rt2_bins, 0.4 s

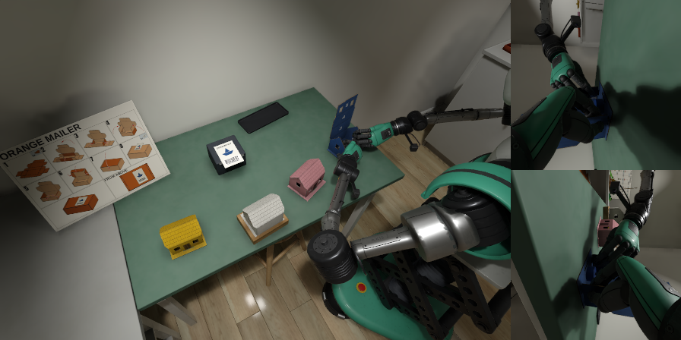R 479 -50 28, 73 23 -64, -18 97 15, 0, tips 15 37 124, 21 50 125, 4 51 124, -13 47 121, -28 52 110. L 472 45 25, 73 -21 -65, 14 98 -15, 0, tips 15 -37 123, 20 -50 124, 5 -50 124, -13 -49 122, -29 -52 110. Base. Camera 95 716 861, 49 -33 -80, -58 -81 -2

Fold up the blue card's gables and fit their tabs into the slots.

0 128 130 128 127 128 121 255 128 128 128 128 128 128 128 128 128 128 128 128 128 128 128 128 128 128 128 128 128 255 128 128 128 128 128 128 128 128 128 128 128 128 128 129 128 128 128 128
